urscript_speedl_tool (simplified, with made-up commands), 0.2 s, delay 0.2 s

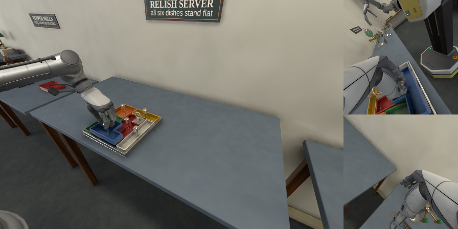R 485 174 118, 0 100 0, 26 0 97, 104, tips 9 -10 133, 25 112 135, 7 113 135, -11 113 131. L -274 382 455, 2 100 0, -90 2 43, 13, tips 16 -35 134, 26 -62 136, 7 -66 135, -11 -58 131. Base. Head 15 36. Camera 472, 0 59 81, 100 0 0

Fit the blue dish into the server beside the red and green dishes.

right: speedl(in_tool([0.000, 0.000, 0.000, 0.00, 0.00, 0.00]), a=5)
right: rq_move(0)
right: set_thumb([0.000, 0.000, 0.000])
right: set_index([0.000, 0.000, 0.000])
right: set_middle([0.000, 0.000, 0.000])
right: set_ring([0.000, 0.000, 0.000])
left: speedl(in_tool([-0.001, 0.000, 0.020, 0.00, 0.00, 0.00]), a=5)
left: rq_move(254)
left: set_thumb([0.000, 0.000, 0.000])
left: set_index([0.000, 0.000, 0.000])
left: set_middle([0.000, 0.000, 0.000])
left: set_ring([0.000, 0.000, 0.000])
set_base([0.000, 0.000, 0.00])
set_head([0.00, 0.00])
